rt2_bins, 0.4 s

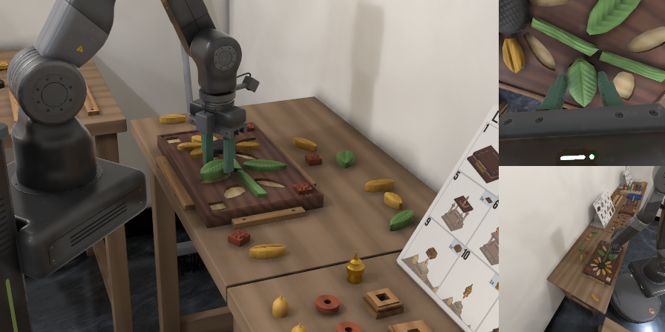R 278 -219 54, -1 0 -100, -20 -98 0, 45. Camera -822 -928 679, 78 45 -44, 50 -86 0

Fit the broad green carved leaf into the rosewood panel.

0 128 128 120 128 128 128 165
